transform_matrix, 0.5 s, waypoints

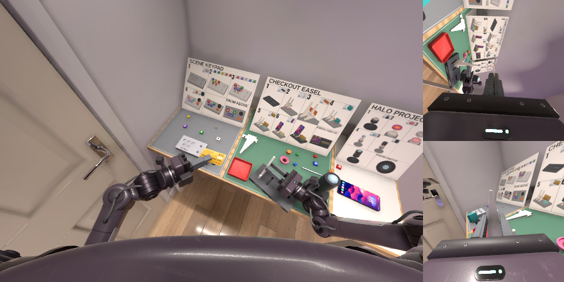R 450 -256 106, 73 68 4, 67 -72 -19, 27. L 406 13 254, 50 -86 -9, 17 0 98, 0. Base. Head 0 54. Camera 126 -1 753, 58 0 -81, 0 -100 0
right matrix: 0.100 0.671 0.735 0.450 -0.167 -0.717 0.677 -0.256 0.981 -0.190 0.040 0.106; gripper: 0.027
left matrix: 0.847 0.174 0.502 0.406 0.510 0.000 -0.860 0.013 -0.149 0.985 -0.088 0.254; gripper: 0.000
base: 0.000 0.000 0.000
head: 0.002 0.948

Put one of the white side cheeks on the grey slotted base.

right matrix: 0.107 0.677 0.728 0.451 -0.170 -0.709 0.685 -0.256 0.980 -0.197 0.039 0.092; gripper: 0.000
left matrix: 0.847 0.174 0.502 0.407 0.510 0.001 -0.860 0.014 -0.150 0.985 -0.088 0.254
base: 0.000 0.000 -0.001
